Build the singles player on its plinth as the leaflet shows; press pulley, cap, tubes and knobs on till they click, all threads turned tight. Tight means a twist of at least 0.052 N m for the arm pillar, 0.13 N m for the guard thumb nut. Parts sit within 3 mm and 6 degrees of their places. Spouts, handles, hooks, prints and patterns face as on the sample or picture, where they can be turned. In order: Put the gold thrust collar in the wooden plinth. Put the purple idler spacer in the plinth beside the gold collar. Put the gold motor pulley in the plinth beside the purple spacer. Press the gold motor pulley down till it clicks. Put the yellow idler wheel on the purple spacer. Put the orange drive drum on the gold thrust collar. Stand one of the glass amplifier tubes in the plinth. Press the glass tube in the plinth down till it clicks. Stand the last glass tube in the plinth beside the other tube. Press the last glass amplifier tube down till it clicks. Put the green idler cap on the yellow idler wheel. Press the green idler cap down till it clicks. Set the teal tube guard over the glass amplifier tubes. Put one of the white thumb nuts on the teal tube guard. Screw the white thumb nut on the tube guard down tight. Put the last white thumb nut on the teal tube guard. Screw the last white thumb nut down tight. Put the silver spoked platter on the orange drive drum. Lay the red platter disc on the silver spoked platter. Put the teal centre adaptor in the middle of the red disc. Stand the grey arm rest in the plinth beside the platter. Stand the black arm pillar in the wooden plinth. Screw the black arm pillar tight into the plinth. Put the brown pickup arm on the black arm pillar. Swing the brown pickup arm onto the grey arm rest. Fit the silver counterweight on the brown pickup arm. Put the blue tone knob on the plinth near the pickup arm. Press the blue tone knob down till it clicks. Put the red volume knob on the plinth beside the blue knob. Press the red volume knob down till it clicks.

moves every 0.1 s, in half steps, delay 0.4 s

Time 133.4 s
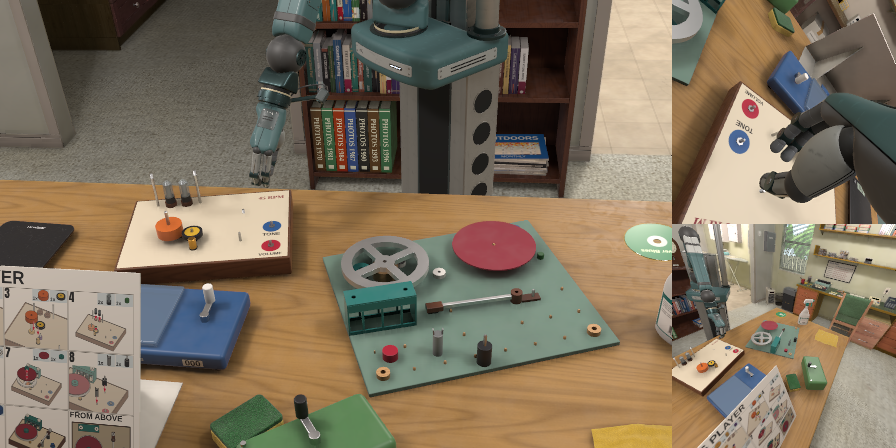C535 R454701574482598508472503404024t515528625i523566625m507566626e498582649

R609510466501484494500
R609510466501484494500
R609512466501484494500
R609512466501484496500
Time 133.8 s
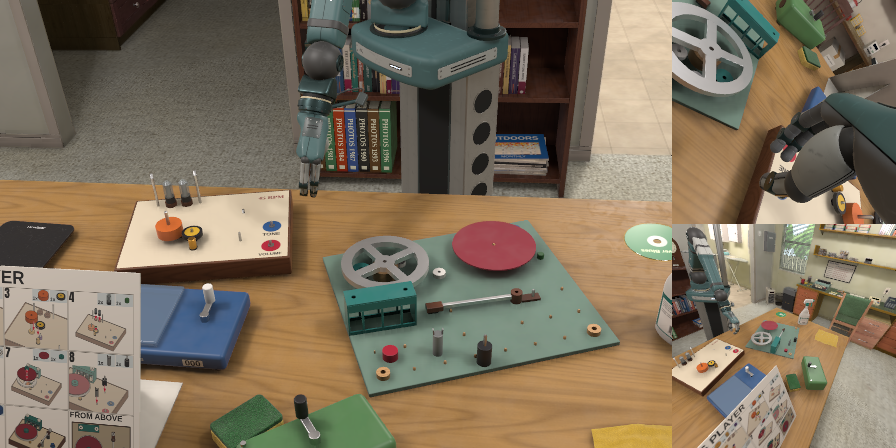C535 R476703567485599506484503401024t515528625i523566625m507566626e506582645

R607510466503484495500
R607510466503486495500
R610510468501486496500
R610512468501486496500
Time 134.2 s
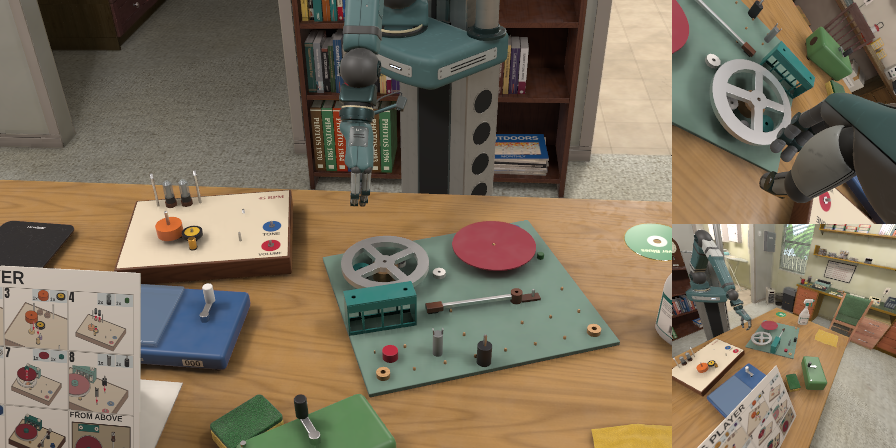C535 R499706559488599506496505400024t515528625i523566625m507566626e514584641

R608510468501486496500
R608512468503488495500
R608510468503488495500
R608510468503488495500
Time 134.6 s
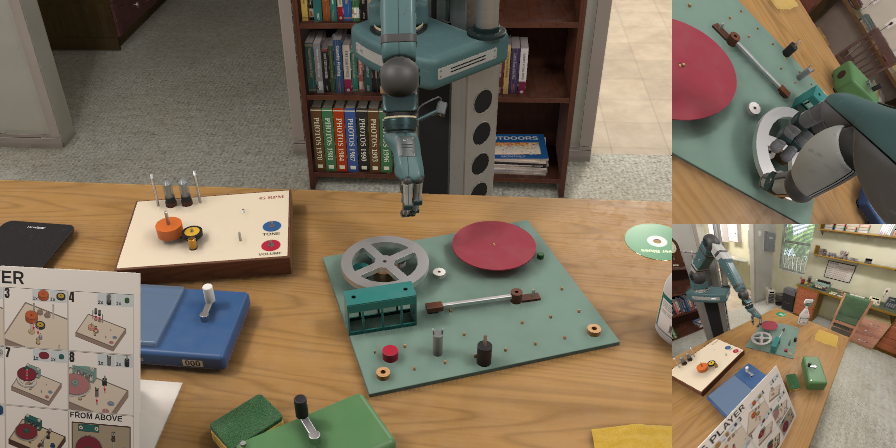C535 R525708551491599506510507401024t515528625i523566625m507566626e525589634

R608510468503488495500
R608512468503488495500
R608512468501490496500
R602510469501490496500
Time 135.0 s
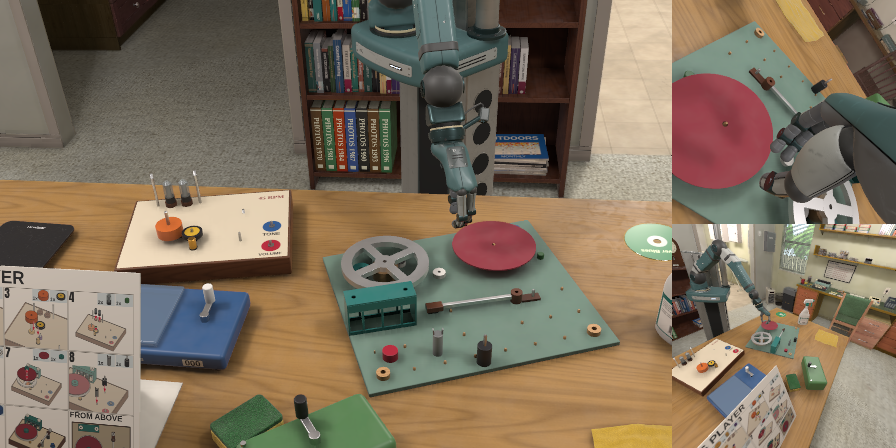C535 R548711544494599508520510402024t515528625i523566625m507566626e535595630

R593512473504492497500
R566522483
R535530491500498498500
R514520497
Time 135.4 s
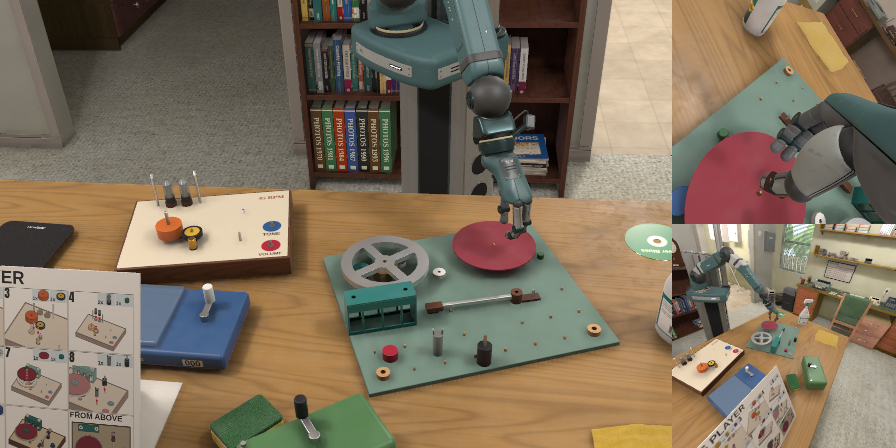C535 R568713538495599510527511404024t515528625i523566625m507566626e542602626

hold
hold
hold
R498514500
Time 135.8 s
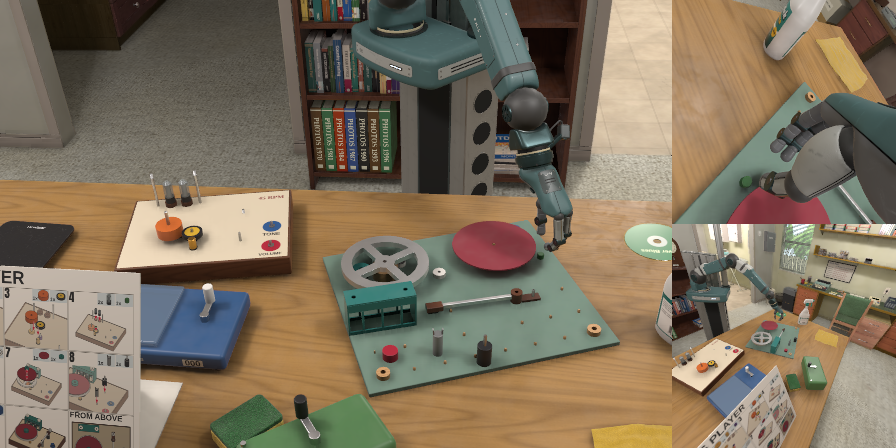C535 R582718534496599512531513406024t515528625i523566625m507566626e549611622

R498530498
R498534498
R498530500
R498526502
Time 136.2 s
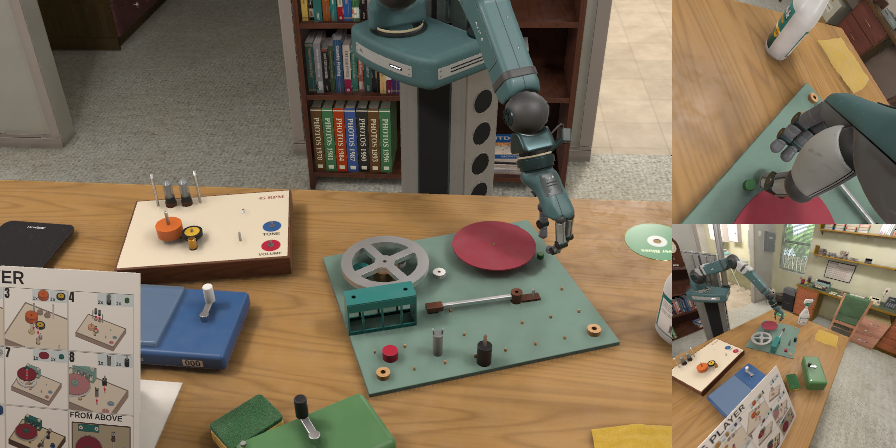C535 R582719534496599511531512406024t515528625i523566625m507566626e549612622

R500520500
R508510498
R515504501500498500500
Rt501501499
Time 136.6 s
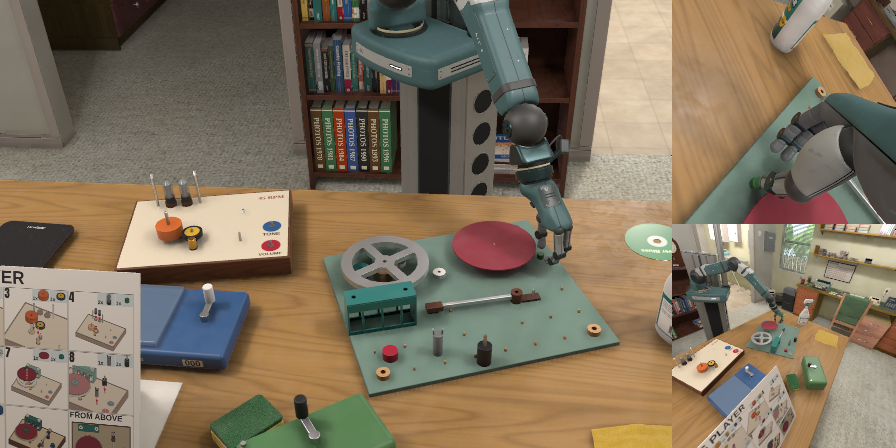C535 R582725534496599512531512406024t515528625i523566625m507566626e550616620

R504504501
hold
hold
R508504500500498500500
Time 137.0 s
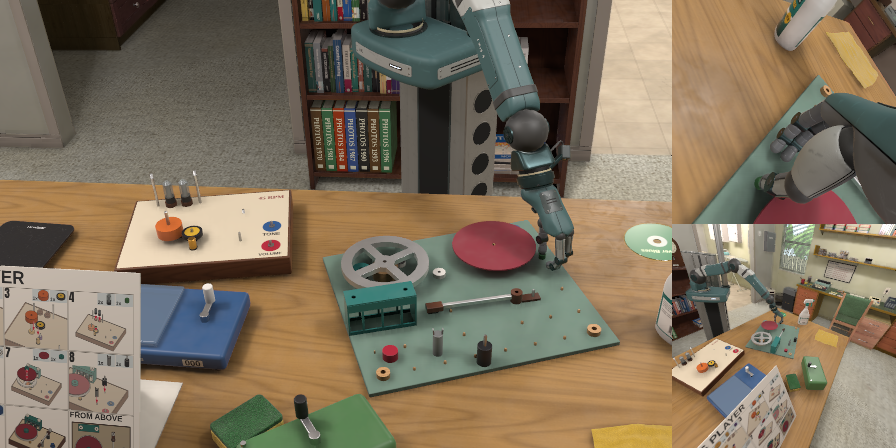C535 R584727533496599511531512406024t515527625i523566625m507566626e551618620

R513504502
hold
hold
hold
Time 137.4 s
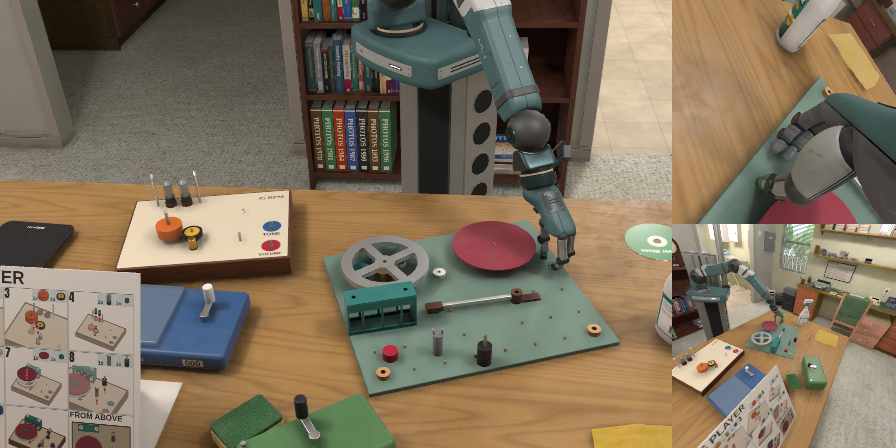C535 R584727533496599511532512406025t515527624i523566625m507566626e551619620

R500488502
R501474504498500498500t500499501m500499500
R496480513491500496500t500505499i500497499m500496499
R491496524485500495500t501514496i499492498m499492497
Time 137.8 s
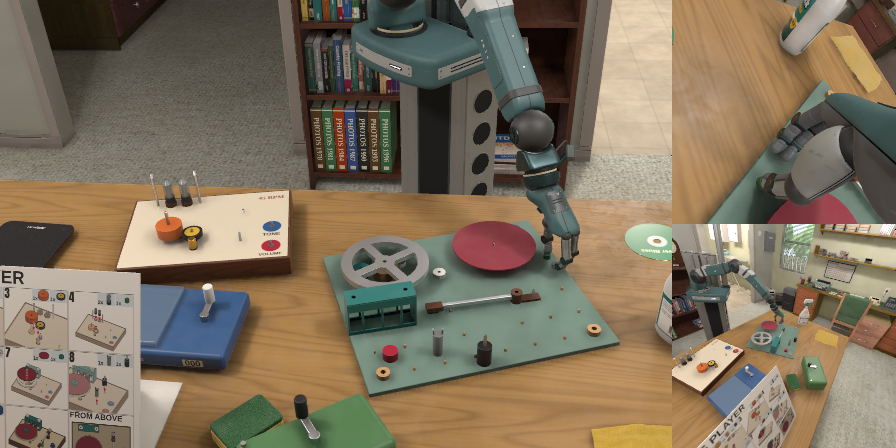C535 R586727533496599512533512406024t515527624i523566625m507566626e552619620

R489504525485500495500t500505499i500498500m500498499
R491502518489500496500t501508498i500496499m500496499
R496502509494500499500t499493502i501504501m500504501
Rm500504501
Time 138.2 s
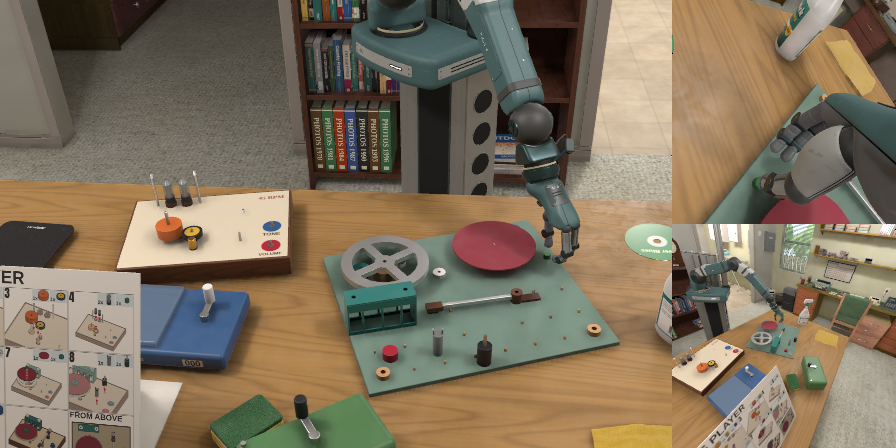C535 R585724535498600507533507406020t515530624i523564625m506564625e551613622

R500500500500500500500
hold
hold
R500506502
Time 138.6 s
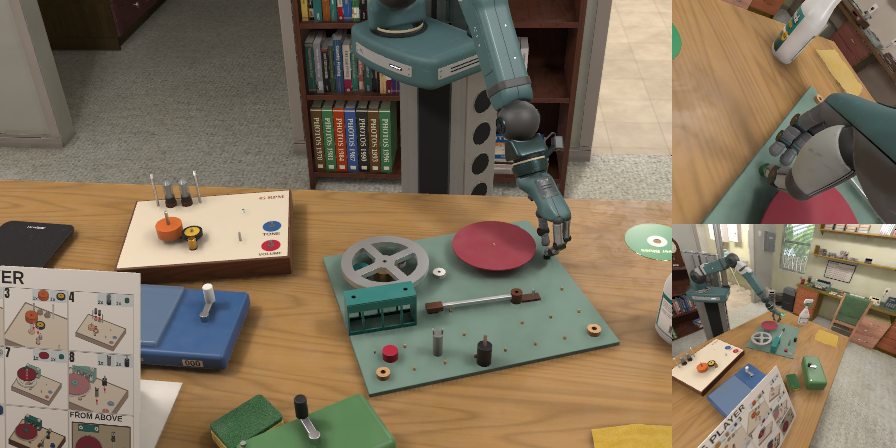C535 R584725538500600500533500406013t516534623i524562625m506562624e550610623

R500514502
R500518502
R500518502
hold
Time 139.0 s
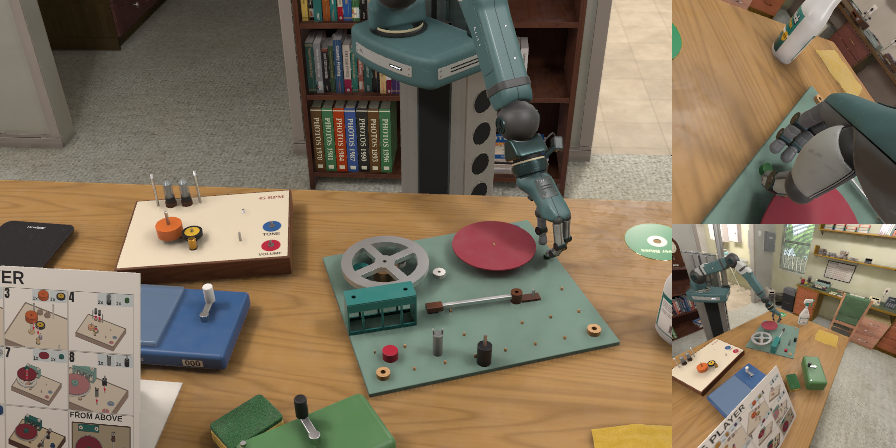C535 R584725538500600500533500406020t515530624i524564625m506565625e550610623

hold
R500500500
Rt500504500i500496500m500496500
hold
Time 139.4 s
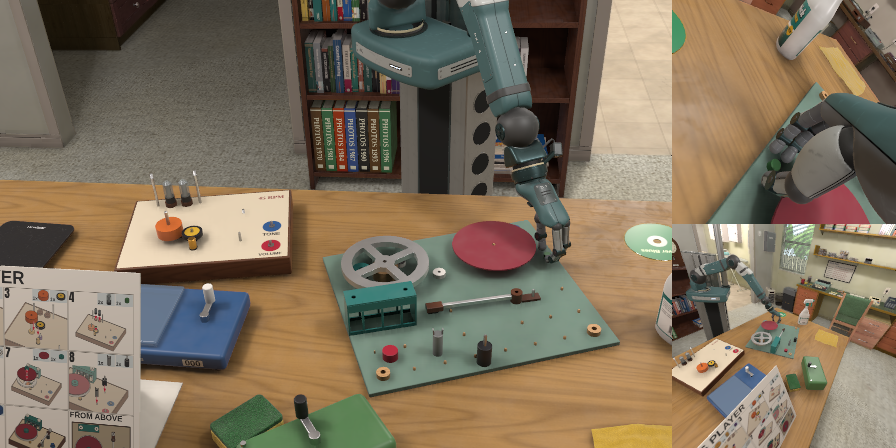C535 R584729539500600500533500406020t515530624i524564625m506565625e551612622

Ri500496500m500496500
Rt500503500i500495500m500496500
Rt500503500m500496500
Ri500495500m500496500
Rt500503500i500495500m500496500
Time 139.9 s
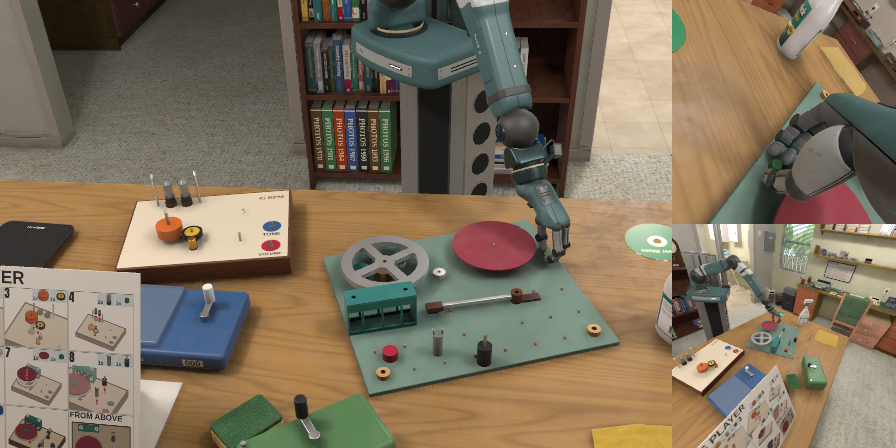C535 R584729539500600500533500406014t515533624i524561625m506562625e551613622

Rt500498500i500495500m500501500
Rt500499500m500499500
Rt500505499i499499499m500498499
Ri499499499m500497499
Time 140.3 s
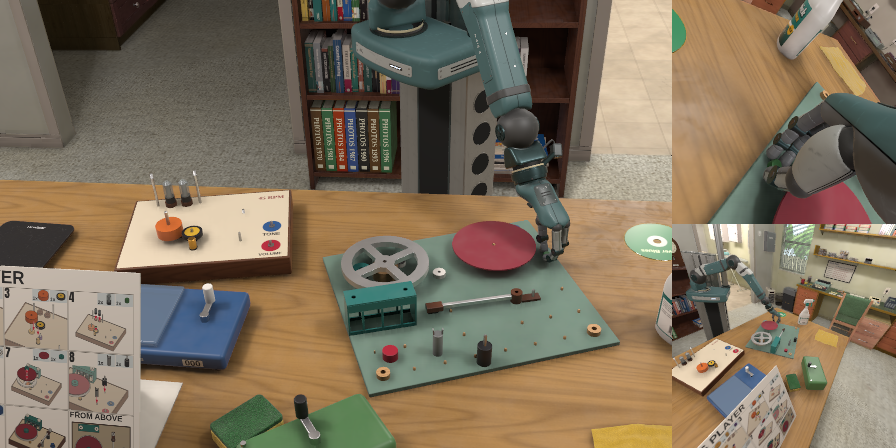C535 R584729539500600500533500406007t515535624i524556625m506558625e551613622

hold
Rm500497499
hold
hold
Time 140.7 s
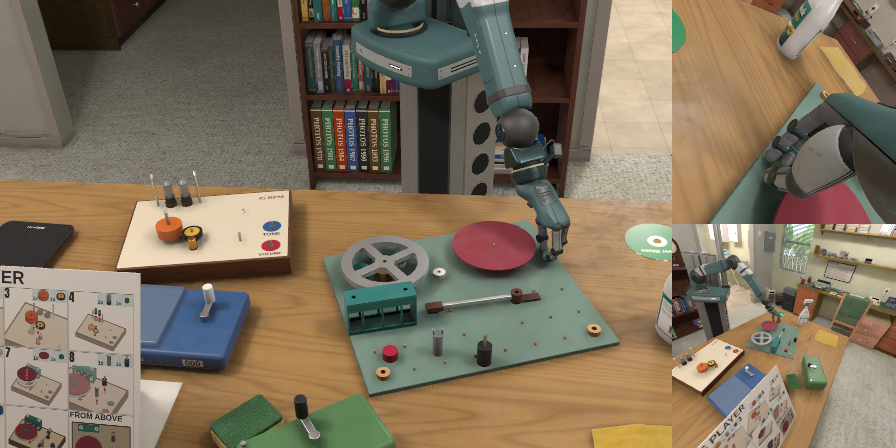C535 R584729539500600500533500406006t515534624i524553625m506557625e551613622

R496478501
R490454500500502500500
R472444504500504500500t500506498i499497499m500496498
R448450506500508500500
R422466508500512500500
R402480510500516500500
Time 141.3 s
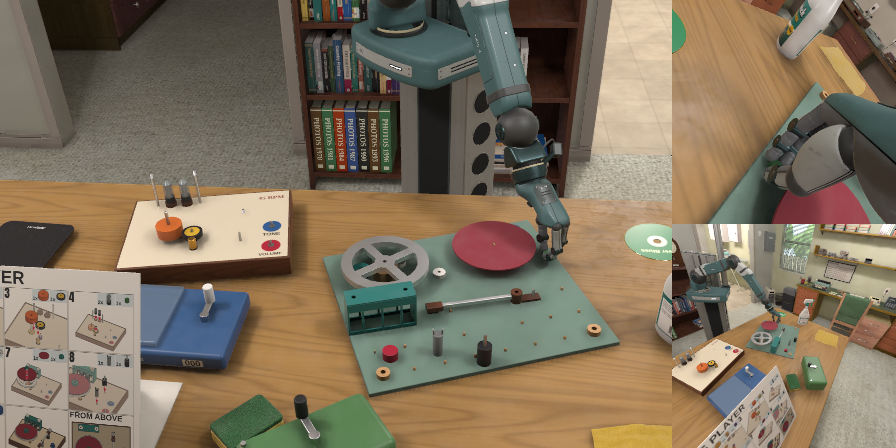C535 R584727539500600500533500406005t515535624i524554625m506557625e550611623

R392490512500518500500
R390492510500520500500m499497499
R388490510502520500500
R388490510502520502500
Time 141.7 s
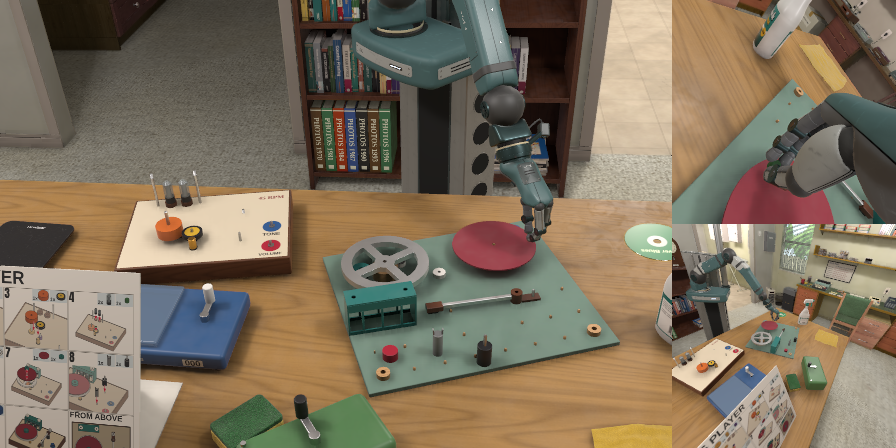C535 R573717540500600499527499404005t515535624i523553625m507557625e545602626

R388492512500518502500m500497499
R388492512500520502500
R388490510500520500500
R388492510500520500500
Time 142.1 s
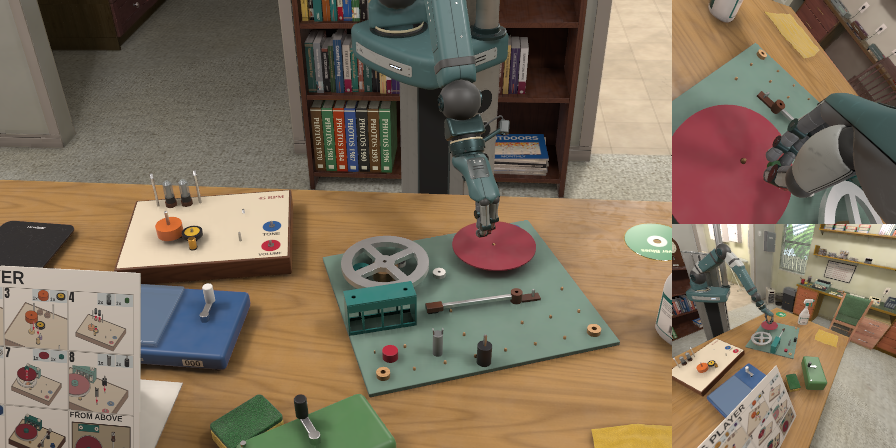C535 R547715542501600500511500401005t515535624i523553625m506557625e532596629

R386492511500520500500
R386490513500520500500
R386490513500520500500
R388492512500520500500
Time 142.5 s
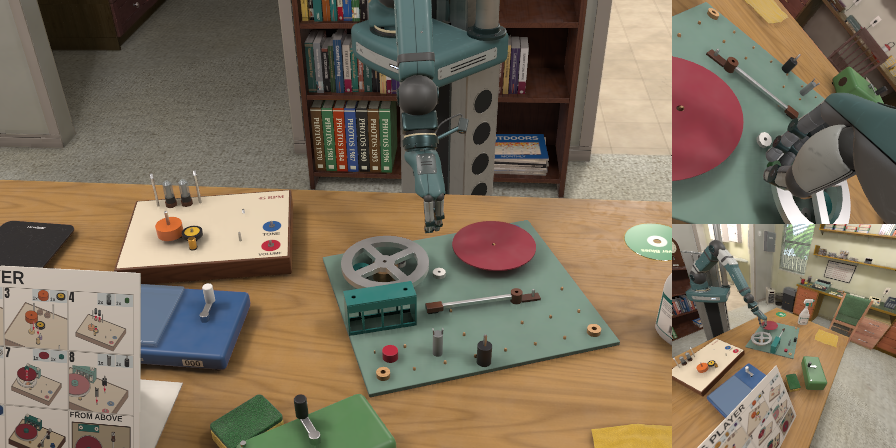C535 R527713544500600500498500400005t515535624i523553625m506557625e524593630

R388492510500520500500
R388490512500520500500
R388490512500520500500
R388490512500520500500
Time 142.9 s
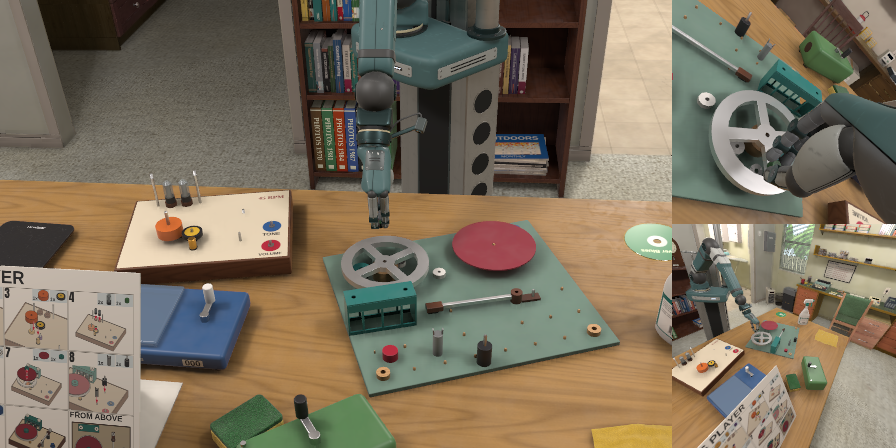C535 R503711547500600500483500402005t515535624i523553625m506557625e514592633

R389492514500518502500
R386492513500518502500
R386490513500518500500
R388490512500518500500
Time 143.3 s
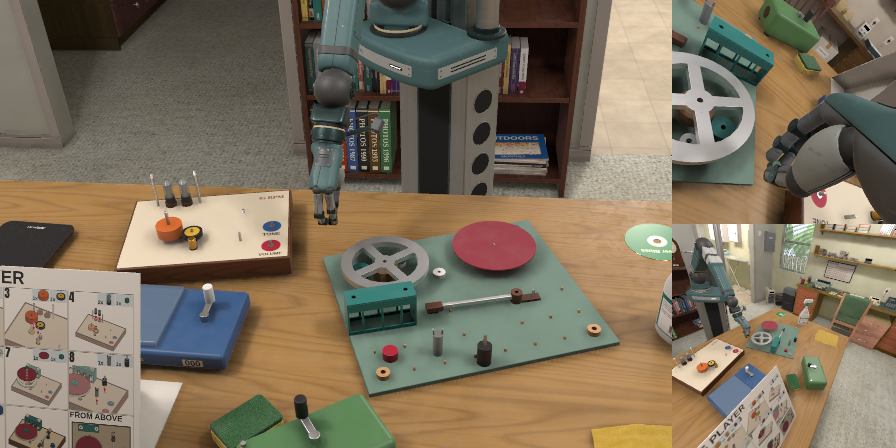C535 R480709549500600500468500405005t515535624i523553625m506557625e505592635

R389492514500518500500
R389492514498518500500
R389492514498516502500
R393492514500514502500
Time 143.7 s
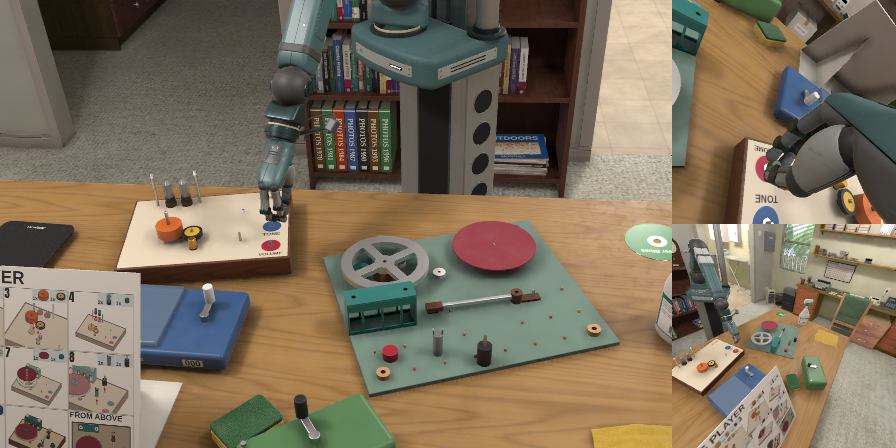C535 R453707551500600500453500412005t515535624i523553625m506557625e493596637

R400502512500514500500
R415516511500512500500
R444530507t499506499i500498500m500496499
R475536505498502502500
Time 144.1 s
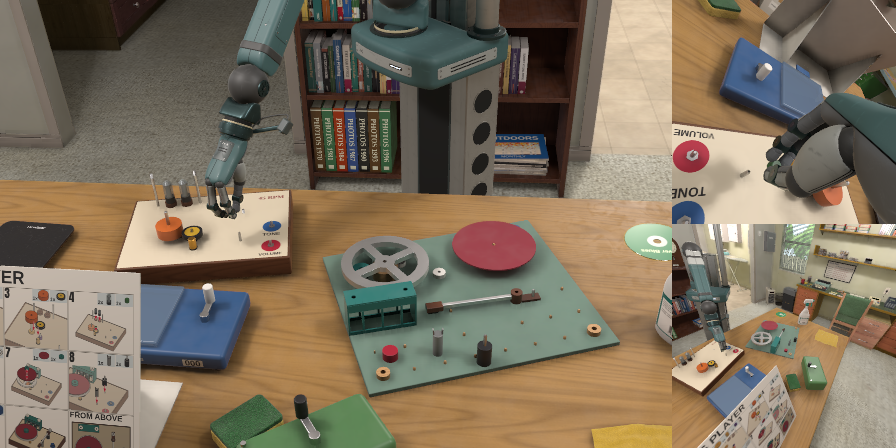C535 R433706554500600500443500418005t515535624i523553625m506557625e486600638

R493524504498502500500
hold
hold
hold
